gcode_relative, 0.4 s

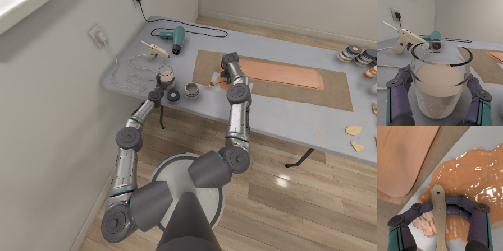R 419 -478 1, 9 -25 -96, -99 6 -11, 15, tips 0 -15 84, 8 12 85, -8 12 83. L 538 -147 70, 76 -63 -17, -64 -77 0, 73, tips 0 42 97, 8 -42 97, -8 -42 98. Camera 32 -26 596, 35 -18 -92, -45 -89 0

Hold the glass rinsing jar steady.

T1 G91 G1 X-2.4 Y1.3 Z33.1 A0.0 B0.0 C0.0 S0.4
T1 M100 (thumb) 0.0 1.1 0.1
T1 M100 (index) 0.0 -1.2 -1.1
T1 M100 (middle) 0.0 -2.1 -0.7
T2 G91 G1 X0.0 Y0.0 Z0.0 A0.0 B0.0 C0.0 S58.3
T2 M100 (thumb) 0.0 9.4 -0.3
T2 M100 (index) 0.0 -7.5 -0.5
T2 M100 (middle) 0.0 -6.5 -0.5
